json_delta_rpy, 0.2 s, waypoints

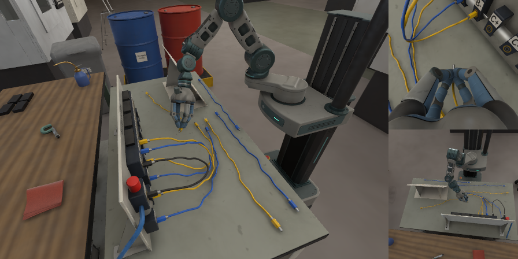R 593 -11 103, 30 53 -79, 33 -84 -44, 1, tips 0 -6 158, 10 0 159, 0 14 160, -13 0 160. Base. Camera 693 653 632, -18 -74 -65, -96 28 -6

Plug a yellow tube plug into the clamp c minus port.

{"arm": {"position": {"x": 17.8, "y": -1.0, "z": 4.2}, "rotation": {"roll": -0.6, "pitch": 0.0, "yaw": -9.5}, "grip": 0.00, "thumb": {"thumb_x": 0.0, "thumb_y": 27.7, "thumb_z": -19.2}, "index": {"index_x": -40.6, "index_y": 0.0, "index_z": -32.7}, "middle": {"middle_x": 0.0, "middle_y": -42.8, "middle_z": -33.7}, "ring": {"ring_x": 43.1, "ring_y": 0.0, "ring_z": -34.1}}}
